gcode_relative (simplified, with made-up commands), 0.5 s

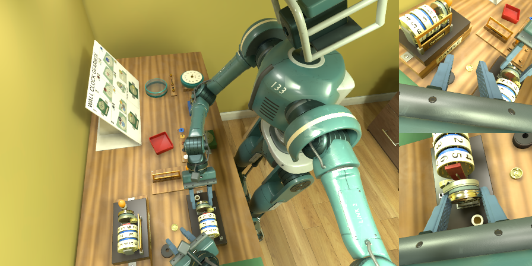R 356 205 68, -1 64 -76, 100 0 -1, 48. L 455 331 168, 40 -72 -57, -87 -49 1, 38. Base. Camera 448 543 912, -13 -60 -79, -98 18 2

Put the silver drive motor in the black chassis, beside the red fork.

T1 G91 G1 X-0.2 Y-0.6 Z-3.3 A0.0 B0.0 C0.0 S41.7
